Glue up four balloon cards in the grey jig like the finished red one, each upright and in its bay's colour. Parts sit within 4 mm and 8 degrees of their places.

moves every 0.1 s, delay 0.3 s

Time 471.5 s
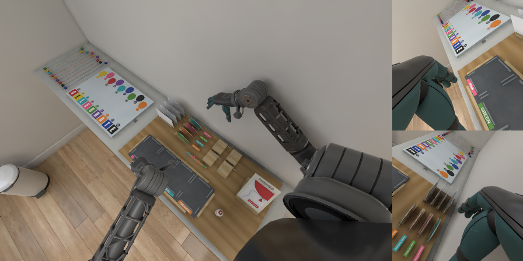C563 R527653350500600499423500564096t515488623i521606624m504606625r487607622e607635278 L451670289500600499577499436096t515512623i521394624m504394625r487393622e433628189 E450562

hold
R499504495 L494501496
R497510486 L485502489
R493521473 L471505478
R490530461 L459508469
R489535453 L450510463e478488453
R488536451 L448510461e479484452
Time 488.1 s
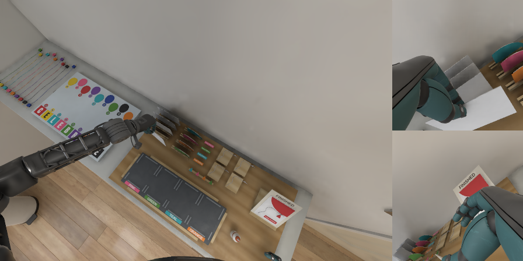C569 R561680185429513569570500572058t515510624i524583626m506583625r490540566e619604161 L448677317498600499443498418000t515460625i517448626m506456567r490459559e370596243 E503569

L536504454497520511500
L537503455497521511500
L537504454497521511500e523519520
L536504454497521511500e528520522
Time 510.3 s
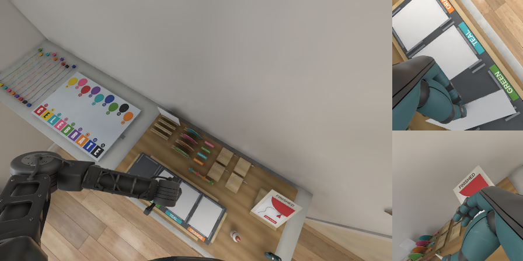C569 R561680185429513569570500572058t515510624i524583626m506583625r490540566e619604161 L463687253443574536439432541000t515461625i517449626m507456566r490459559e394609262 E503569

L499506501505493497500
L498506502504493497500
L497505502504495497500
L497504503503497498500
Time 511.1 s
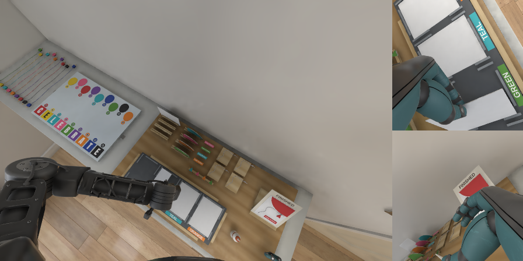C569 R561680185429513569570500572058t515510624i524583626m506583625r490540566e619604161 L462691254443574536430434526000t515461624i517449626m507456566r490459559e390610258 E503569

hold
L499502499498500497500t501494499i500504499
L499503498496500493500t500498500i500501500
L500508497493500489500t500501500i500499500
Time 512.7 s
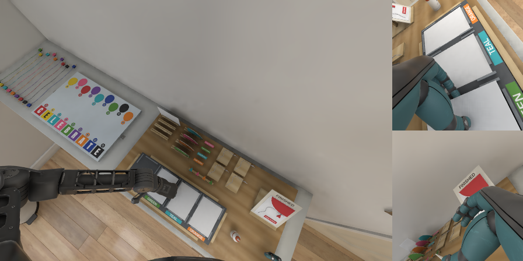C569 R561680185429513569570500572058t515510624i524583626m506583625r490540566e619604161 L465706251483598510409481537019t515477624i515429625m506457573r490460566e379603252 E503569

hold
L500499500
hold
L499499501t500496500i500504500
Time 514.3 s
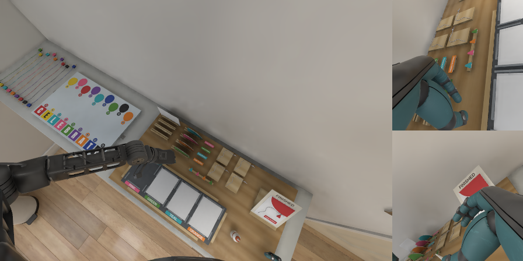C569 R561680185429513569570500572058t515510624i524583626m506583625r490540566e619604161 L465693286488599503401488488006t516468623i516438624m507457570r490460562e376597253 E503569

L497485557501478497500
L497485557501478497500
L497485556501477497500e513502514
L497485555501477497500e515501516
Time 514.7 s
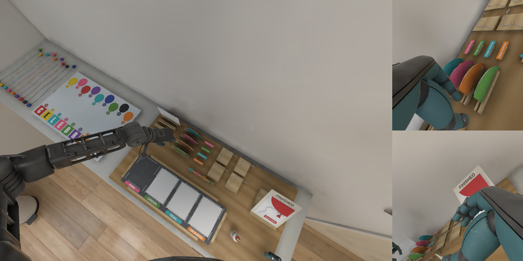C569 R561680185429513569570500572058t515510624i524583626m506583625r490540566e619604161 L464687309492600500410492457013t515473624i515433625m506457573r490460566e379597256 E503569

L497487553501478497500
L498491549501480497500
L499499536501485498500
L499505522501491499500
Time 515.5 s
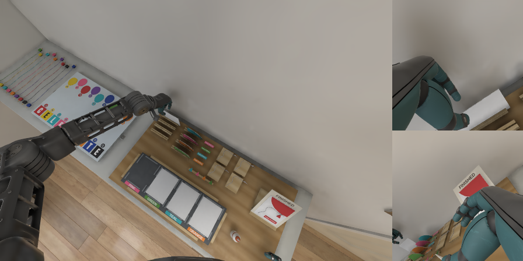C569 R561680185429513569570500572058t515510624i524583626m506583625r490540566e619604161 L463679348500600499444499417013t515473624i515433625m506456574r490460566e391600266 E503569

L500502500t500494500i500504500
L500508500
L500516501500499500500t500495500i500504500
L500517501t500495500i500504500
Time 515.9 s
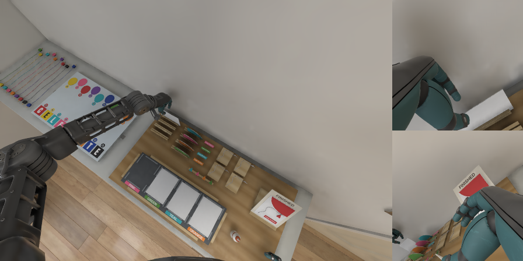C569 R561680185429513569570500572058t515510624i524583626m506583625r490540566e619604161 L463680349500600499445499417013t515473624i515433625m506456574r490460566e392600267 E503569

L500512501t500496500i501504500
L500506500t500495500i501504500
Lt499495500i500504500
Lt500495500i500504500
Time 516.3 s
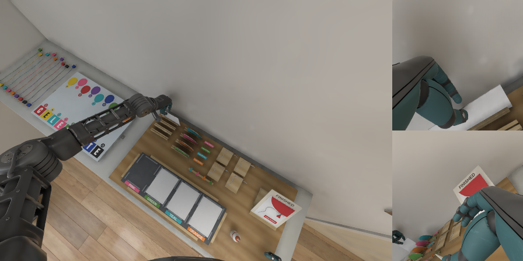C569 R561680185429513569570500572058t515510624i524583626m506583625r490540566e619604161 L463685349500600499446499416003t515465625i515439625m506456574r490460566e393603267 E503569

Lt500495500i500504500
Li500504500
Li501505500
Lt500496498i500504498m500500499r500500499
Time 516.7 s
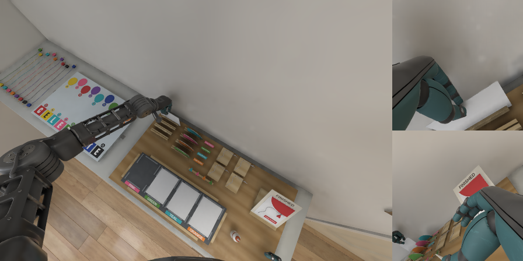C569 R561680185429513569570500572058t515510624i524583626m506583625r490540566e619604161 L463686349500600499445499416000t515460625i516444625m506456574r490460566e394603267 E503569

Lt501493497i501505497m501500497r500500497
Li501504498
Lt500493498i501506498m500500497r500500497
Lm500500497r500500497
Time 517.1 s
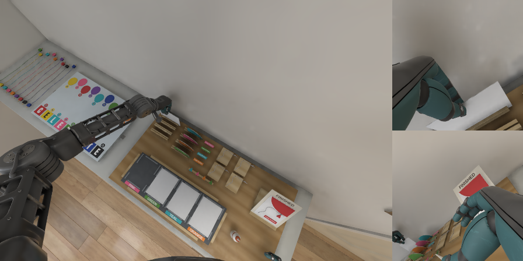C569 R561680185429513569570500572058t515510624i524583626m506583625r490540566e619604161 L463686349500600499445499416000t515459625i516446625m506456574r490460565e394603267 E503569

Lm500500497r500500497
L500498500
L499488498m500500497r500499498
L498478493500501500500
L494475474499503502500e475485488
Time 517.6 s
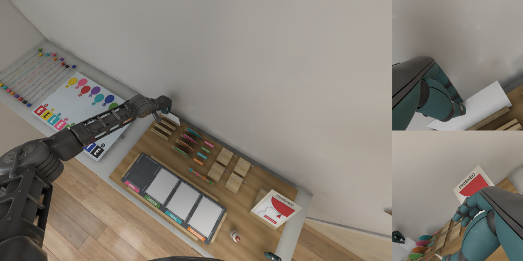C569 R561680185429513569570500572058t515510624i524583626m506583625r490540566e619604161 L463686349500600499446499416000t515457624i516445625m506456569r490460561e394603267 E503569

L490480454499507504500e467482481
L487489445498514508500
L487497448497522511500
L487502452496527514500
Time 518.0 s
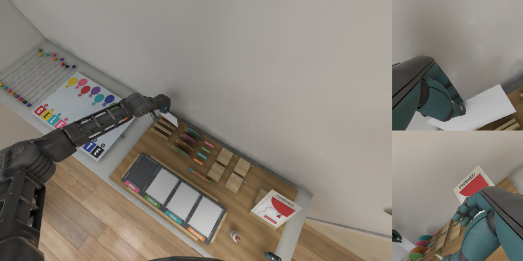C569 R561680185429513569570500572058t515510624i524583626m506583625r490540566e619604161 L462679345499600499444499417000t515457624i516445625m506456567r490459559e389600265 E503569

L486505453496529516500
L486505454496530516500
L487505454495530516500
L487506454495529516500
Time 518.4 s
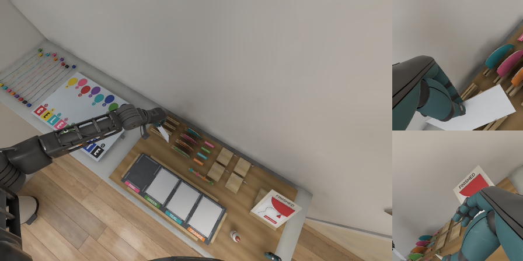C569 R561680185429513569570500572058t515510624i524583626m506583625r490540566e619604161 L456676324484599499425487435000t515457624i516445625m507456566r490459559e378593258 E503569

L486506454496529516500
L486506453496530516500e495493497
L485505454496530516500
L486505454496529516500
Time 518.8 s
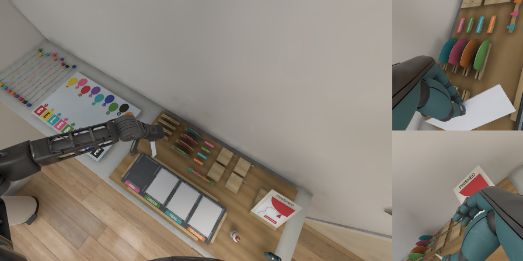C569 R561680185429513569570500572058t515510624i524583626m506583625r490540566e619604161 L450678305463593505411466471000t515457624i516445625m507456566r490459559e375590255 E503569

L486507454496528516500
L486509456496527515500t502494498
L487512461496525513500
L491516472497517509500
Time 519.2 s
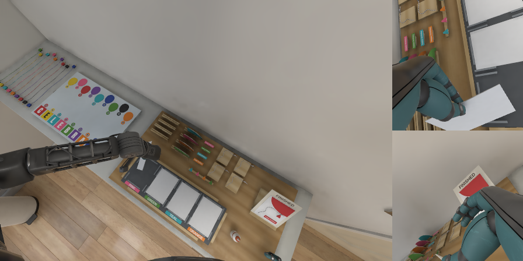C569 R561680185429513569570500572058t515510624i524583626m506583625r490540566e619604161 L443680287448583519417446510000t515457624i516445625m507456566r490459559e373588254 E503569

L496517484499509505500
L498512494500504503500
L499505498499501501500
hold
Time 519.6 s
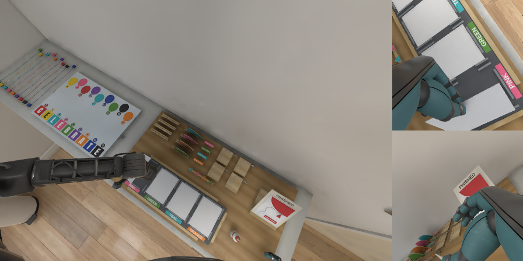C569 R561680185429513569570500572058t515510624i524583626m506583625r490540566e619604161 L437684272443575534436434539000t515457624i516445625m507456566r490459559e373591253 E503569

hold
L499503501502498498500
L498507502503496497500
L496509502503494496500
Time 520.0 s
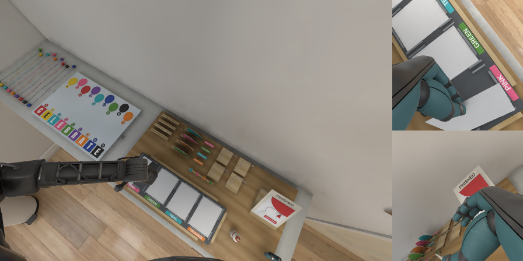C569 R561680185429513569570500572058t515510624i524583626m506583625r490540566e619604161 L437687270443574536439433541000t515457624i516445625m507456566r490459559e374592253 E503569

L496508503502495496500
L496506502502497497500
L497504502
L498502501
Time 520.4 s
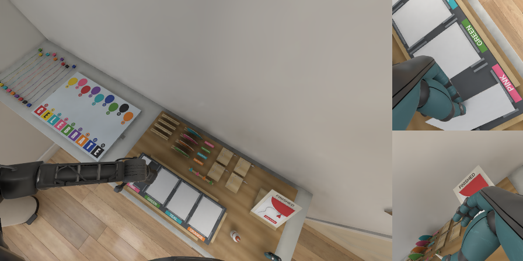C569 R561680185429513569570500572058t515510624i524583626m506583625r490540566e619604161 L436690271444575535435434536000t515457624i516445625m507456566r490459559e373592252 E503569

L498501501
hold
hold
L498502500498499497500t501496499i501505499
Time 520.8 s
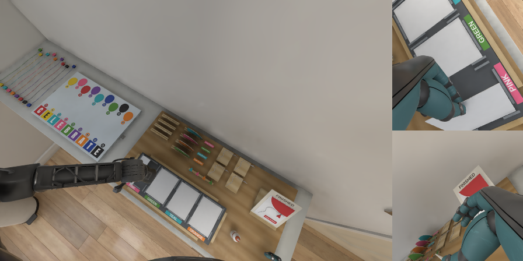C569 R561680185429513569570500572058t515510624i524583626m506583625r490540566e619604161 L435692272445576535432435533000t515457624i516445625m507456566r490459559e372592250 E503569

L498503500496499494500t500499500i500502500
L499508499493500490500t500501500i500499500
L502513498491501486500t500503500i499497499
L503517497490500484500t500505500i499495500
L502518498490500484500t500520499i499483499m500501503r500501503e499498499
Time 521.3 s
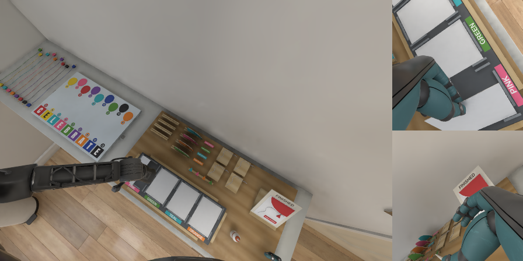C569 R561680185429513569570500572058t515510624i524583626m506583625r490540566e619604161 L435692271447579533429438534000t515457624i516445626m506456566r490459559e371591249 E503569

L502519499490500484500t500517500i499486500m500502504r500501505e500499501
L502518500491500485500i500492500m500501504r500501505
L502515500493500488500t500503500m500501503r500500504
L502512499494500490500i500501500m500499504
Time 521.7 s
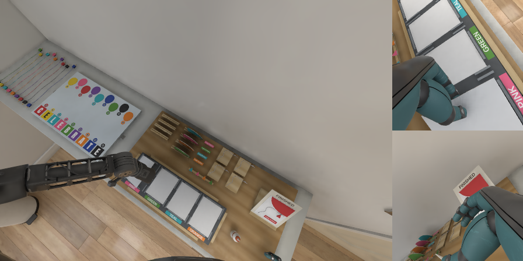C569 R561680185429513569570500572058t515510624i524583626m506583625r490540566e619604161 L436699270465591521419459542004t515465624i515437625m507456567r490459560e369590247 E503569

L504507497496500494500m500500502
L506503495498500497500m500499502
L505496496
L502492498
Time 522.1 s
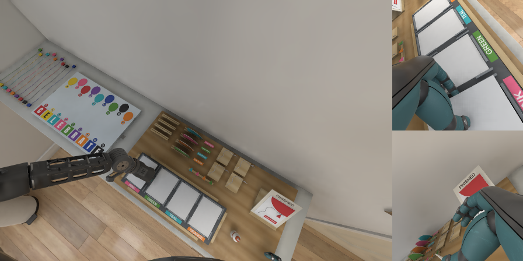C569 R561680185429513569570500572058t515510624i524583626m506583625r490540566e619604161 L438705269481598511413479545019t515477624i515429625m507458572r490460565e370591247 E503569

L500493500
hold
hold
L500500500
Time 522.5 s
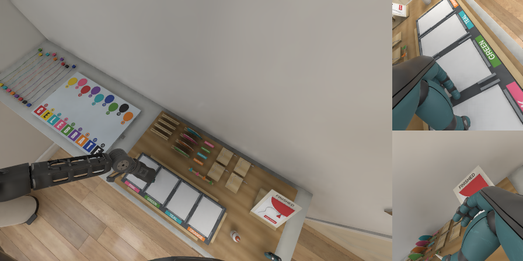C569 R561680185429513569570500572058t515510624i524583626m506583625r490540566e619604161 L439705268484598509413482545019t515477624i515429625m507457574r490460566e370592247 E503569

R500502501 L500499501500499500500
R498509503 L501494507500496499500
R495518506500499500500 L502488516500491498500
R490528511 L503486531500481498500
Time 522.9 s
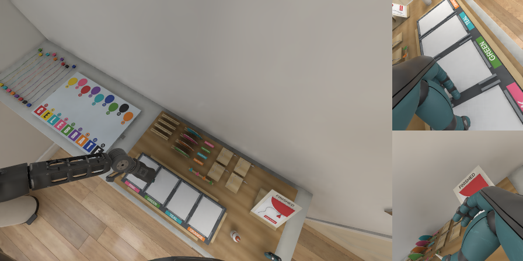C569 R561680185429513569570500572058t515510624i524583626m506583625r490540566e619604161 L440704268484598509413482545019t515477624i515429625m507457574r490460566e370591247 E503569

R488533515 L505487543501473497500
R488529514 L506488549501469496500e503497507
R490520510499500500500 L506489550501469496500
R495510505 L507490550501469496500
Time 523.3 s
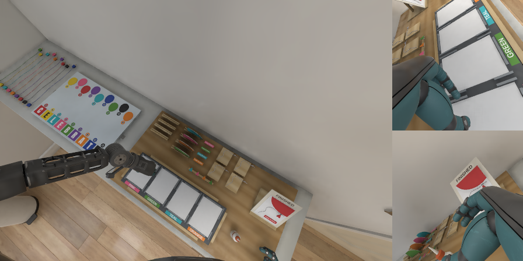C569 R559688188428513568569500572058t515510624i524583626m506583625r490540566e615609161 L441700277485599506405484528019t515477624i515429625m507457574r490460566e369590247 E503569

L507491550501469495500
L507491550501468495500
L507490550501468496500
L507490550501469496500
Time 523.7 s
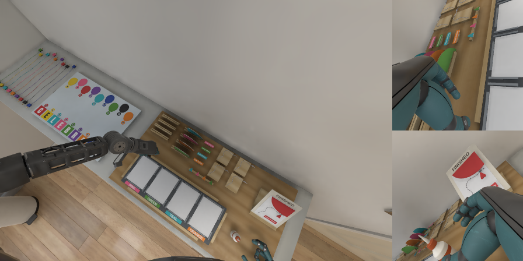C569 R555695192428513568569501572058t515510624i524583626m506583625r490540566e609615161 L444695297488599501402489485019t515477624i515429625m507457574r490460566e371589250 E503569

L506490549501469496500
L505490547501470496500
L505491542501472497500
L504494533501478498500e511510508
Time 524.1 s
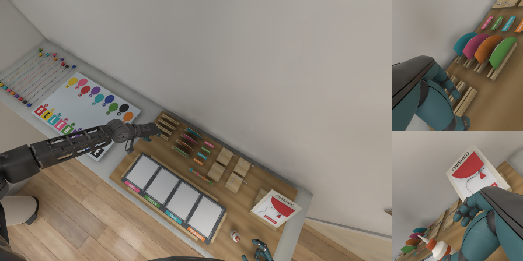C569 R555695192428513568569501572058t515510624i524583626m506583625r490540566e609615161 L447691317494600499417495444019t515477624i515429625m507457574r490460566e374591254 E503569

L503496523501485498500
L502498512501492499500
hold
hold
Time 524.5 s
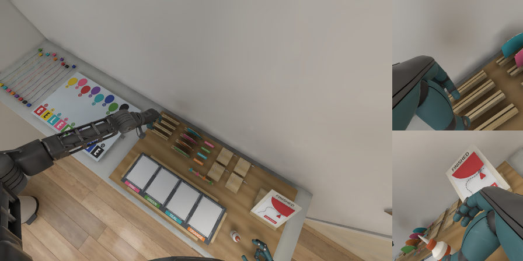C569 R555695192428513568569501572058t515510624i524583626m506583625r490540566e609615161 L449688333499600498442498419019t515477624i515429625m507457574r490460566e379596257 E503569

hold
R495503503t500505500i500495500m500495500
R490506507500499500500
R485508511t500505500i500495500m500495500
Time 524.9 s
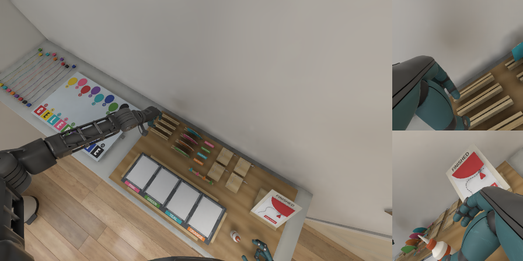C569 R555695192428513568569501572058t515510624i524583626m506583625r490540566e610615161 L450688335499600499445499416019t515477624i515429625m507457574r490460566e380597258 E503569

R483509512499499501500t500504500i500495500m500495500
R482509513t500504500i500494500m500495500
R482507515t500504500i500494500m500495500
R486505513t500504500i500494500m500495500
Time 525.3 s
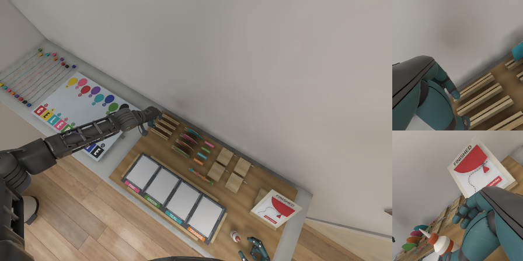C569 R551698195427513568568501573047t515515624i524578626m506578625r490540566e608617161 L450688335499600499445499416019t515477624i515429625m507457574r490460566e380597258 E503569

R490503509t500504500i500494500m500495500
Rt500504500i500493500m500495500 L500500500
R498500501t500504500i500493500m500495500
Rt500505500i500493500m500495500
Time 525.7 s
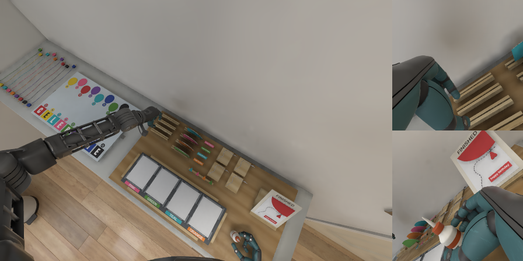C569 R545700200427513567568502573035t515520624i524570626m506571625r490540566e605620162 L450688335499600499445499416019t515477624i515429625m507457574r490460566e380597258 E503569

R500500500t499500500i500499500m500495500
Rt500504499i499496499m500499499
Rt500510498i499495498m500498498r500500498
Rt501509499m500498499
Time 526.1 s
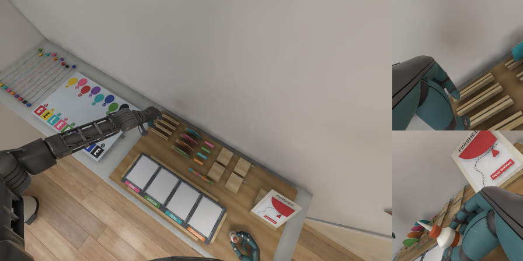C569 R544700201427513567568502573028t515522625i524564626m506566626r490540566e604621163 L450688335499600499445499416019t515477624i515429625m507457574r490460566e380597258 E503569

Rt500502500i500499500m500499501r500500499
Rt500497500i500501500m500501501r500500502
Rt500495500i500504500m500503500r500500502
Rt500494500i500505500m500505500
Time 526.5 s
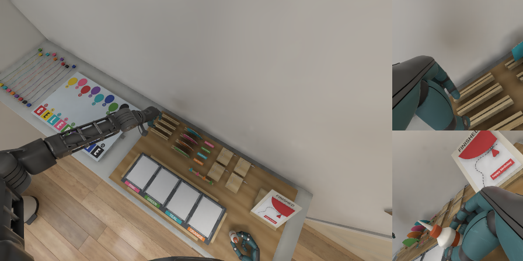C569 R544700201427513567568502573027t515523625i524564626m506565625r490540564e604621163 L450688335499600499445499416019t515477624i515429625m507457574r490460566e380597258 E503569

Rt500493500i500513500m500511500
Rt500498500i500510500m500508500
Ri500506499m500505499
Rt500502499
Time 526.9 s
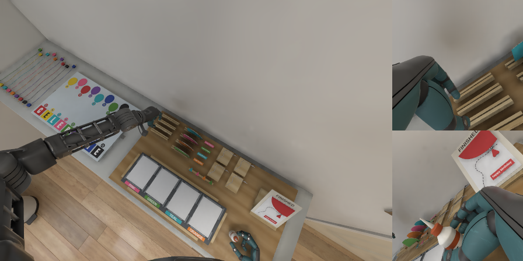C569 R544700201427513567568502573037t515517625i524569626m506570626r490540566e604621163 L450688335499600499445499416019t515477624i515429625m507457574r490460566e380597258 E503569

Rt500502500
Rt500501500
Ri500499500
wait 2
R499500501
R498500501
R497500502
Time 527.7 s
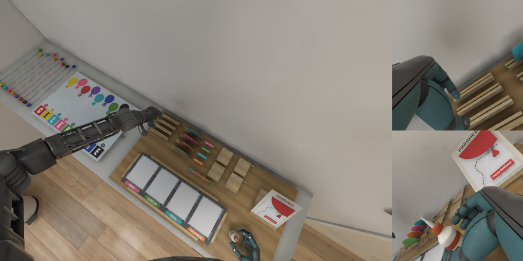C569 R544700201427513567568502573044t515517625i524576625m506577625r490540566e604621163 L450688335499600499445499416019t515477624i515429625m507457574r490460566e380597258 E503569

hold
hold
hold
R499500499t500505500i500495500m500495500
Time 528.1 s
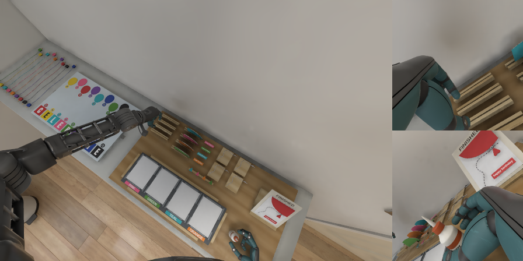C569 R543700201427513567568502573044t515517625i524576625m506577625r490540566e604621163 L450688335499600499445499416019t515477624i515429625m507457574r490460566e380597258 E503569

R498501499
R498501499t500505500i500495500m500495500
Rt500505500i500495500m500495500
Rt500504500i500495500m500495500
Rt500505500i500495500m500495500
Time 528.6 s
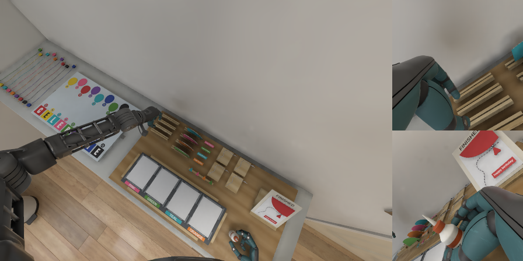C569 R542701201427513567568502573036t515521625i524572625m506572625r490540566e604621163 L450688335499600499445499416019t515477624i515429625m507457574r490460566e380597258 E503569

Rt500500499i499500500m500498500
Rt500505498i499498499m500499499
Rt500510498i499496499m500497499r500500497
hold
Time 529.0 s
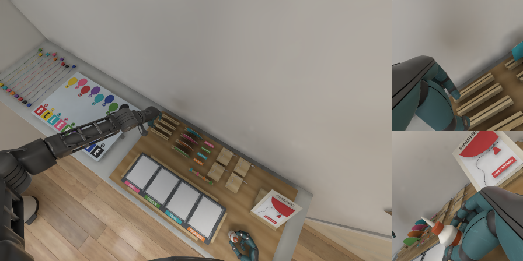C569 R542701201427513567568502573029t515524625i524567626m506568626r490540566e603622163 L450688335499600499445499416019t515477624i515429625m507457574r490460566e380597258 E503569

Rm500496499r500500497
Rr500500497 Lt500504501i500495501
Rr500500497 Lt500515502i499484502
Rr500500497 Lt500526501i500474500
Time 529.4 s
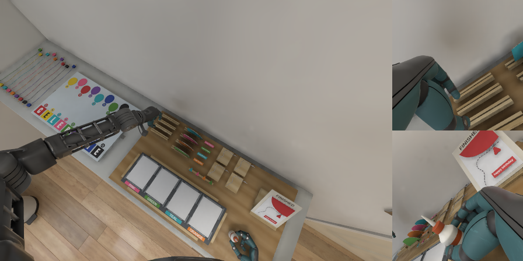C569 R542701201427513567568502573027t515526624i524568625m506568626r490540563e603622163 L450688335499600499445499416019t515477624i515429625m507457574r490460566e380597258 E503569

Lt500529498i500474497
Rr500501497 Lt500520497i501482497
Lt500510497
hold
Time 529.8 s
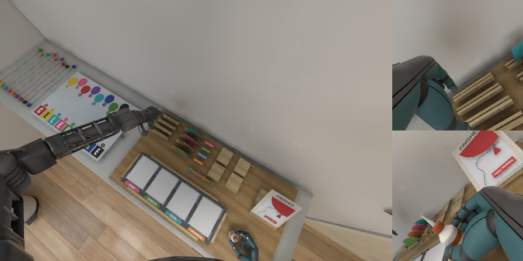C569 R542701201427513567568502573027t515526624i524568625m506568625r490541559e603622163 L450688335499600499445499416051t515497626i515407627m507457574r490460566e380597258 E503569

Rm500496498r499501499
Lt500501500
hold
hold
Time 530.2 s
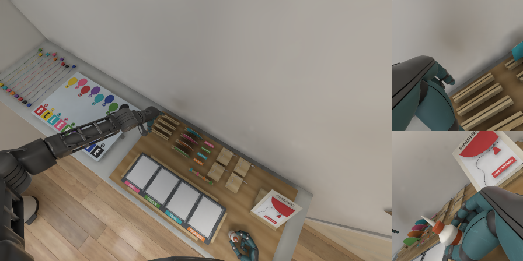C569 R542701201427513567568502573027t515526624i524568625m506568625r490542557e603622163 L450688335499600499445499416070t515512623i515396624m507457574r490460566e380597258 E503569

hold
R499487501499500500500e510493502 Lt500494501i499505501
R497476504497502500500e517486501 Lt500488501i499512501
R490473514490510503500 Lt500486501i500511500
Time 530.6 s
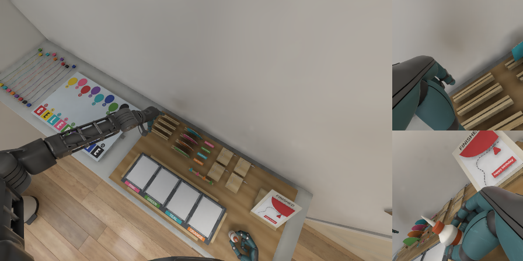C569 R542701201427513567568502573027t515526624i524568625m506568625r489542556e603622163 L450688335499600499445499416071t515513623i515396624m507457574r490460566e380597258 E503569

R479478526483518506500 Lt500489498i500507498
R470485532477522509500 Lt500489491i500509488
R468493533475523512500 Lt501487483i501512482
R466497530475522516500 Li502510485
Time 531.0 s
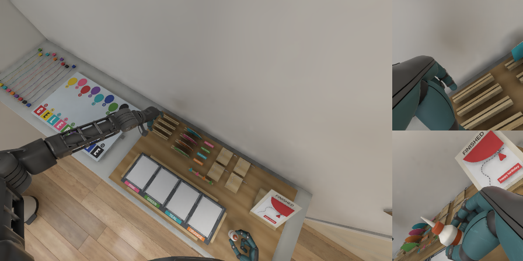C569 R540693205433518572574510567027t515526624i524568625m506568625r489542556e608617162 L450688335499600499445499416051t515499624i515409626m507457574r490460566e380597258 E503569

R462497528477522519500 Lt501490491i502509493
R460497526478520520500 Lt501490497i501510499
R457498524478519522500 Lt501489499i500507500
R456498523480517523500 Li500505500
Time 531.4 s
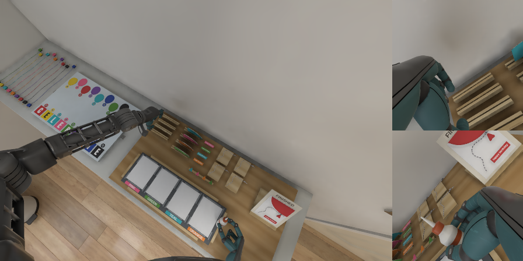C569 R527691219452534581584543532027t515526624i524568625m506568625r489542556e602617155 L450688335499600499445499416029t516484608i516423608m507457574r490460566e380597258 E503569

R454498522481516524500 Lt499503500i500501500
R453498521483515525500 Lt499504499i500502499m500500497r500500498
R452498520484515526500 Lt501500500i500502500m499500500r500500501
R451498520485514526500e470522521 Lt501497500m500500501r500500501
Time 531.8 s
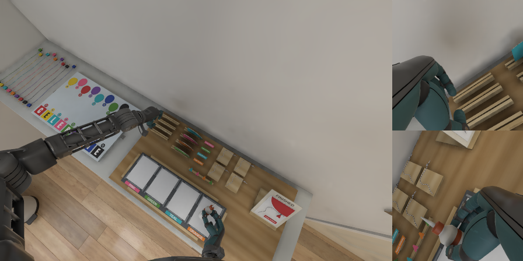C569 R508690230462545581566574490027t515526624i524568625m506568625r489542556e581624150 L450688335499600499445499416014t517474607i517433608m507457574r490460566e380597258 E503569

R450498521485513526500e481529536 Lt501496500
R451498522486512526500e488530545 Lt500499499i501502499
R450499521487511526500e490526547 Lt500498499i501503499m500500497r500500497
R450499521488511526500t502508498r500501499e492523549 Lt499500500i500501500m499500500r500500499
